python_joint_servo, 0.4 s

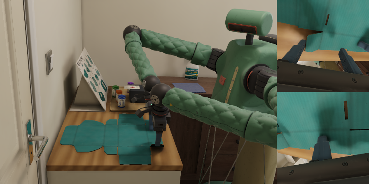R joints 106 25 -111 121 -93 46 -71, 606 123 15, 9 42 -90, -19 -88 -43, 0. L joints 91 66 -88 121 103 -82 42, 638 288 63, -5 -26 -96, -19 -94 27, 81. Torso joints 544. Camera 1033 1337 647, -27 -90 -33, -96 27 4
right.servo_j([1.849, 0.439, -1.938, 2.107, -1.631, 0.807, -1.242])
right.gripper.move(0.000)
left.servo_j([1.584, 1.156, -1.533, 2.105, 1.795, -1.426, 0.738])
left.gripper.move(0.081)
torso.move(0.544)

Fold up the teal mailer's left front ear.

right.servo_j([1.841, 0.433, -1.943, 2.100, -1.629, 0.810, -1.244])
left.servo_j([1.598, 1.108, -1.523, 2.129, 1.852, -1.371, 0.805])
left.gripper.move(0.080)
torso.move(0.540)
